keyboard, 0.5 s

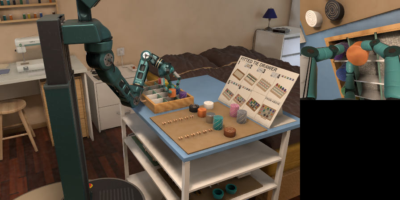R 122 607 1587, 40 90 -15, -84 43 32, 41, tips 0 -21 148, 29 17 151, -28 16 151. Base. Camera 724, -1 39 92, 100 3 0

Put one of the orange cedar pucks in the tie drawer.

> a1 f14 w2 i1 j1 x15
